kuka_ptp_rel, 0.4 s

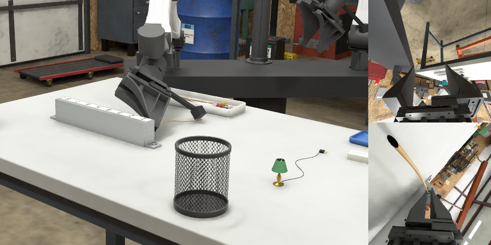R joints -10 51 86 -28 95 60, 714 -396 28, 91 -25 -33, 41 43 80, 8. L joints 37 -8 118 43 61 -31, 269 68 110, 4 -62 -78, 97 21 -13, 75. Camera 1857 -494 389, -95 13 -30, 13 99 3

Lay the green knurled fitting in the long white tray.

R: PTP_REL {A1 4.62, A2 1.20, A3 -16.90, A4 28.77, A5 14.01, A6 -17.87}
R: GRIP(2.9)
